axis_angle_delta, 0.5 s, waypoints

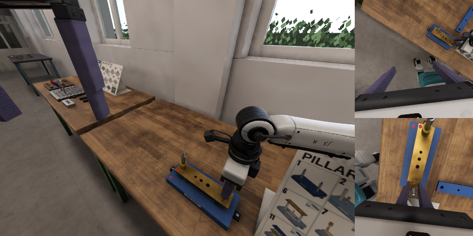R 371 -165 108, 0 0 -100, 81 -59 0, 26. L 328 178 429, 0 0 -100, 0 -100 0, 128. Base. Camera 159 -2 524, 84 -2 -55, -2 -100 0

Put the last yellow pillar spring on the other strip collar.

right position: 0.0 0.0 -1.6; rotation: 0.17 -0.96 -0.20 0.3; gripper: 0.0
left position: 0.0 0.0 0.0
base: 0.0 0.0 0.0
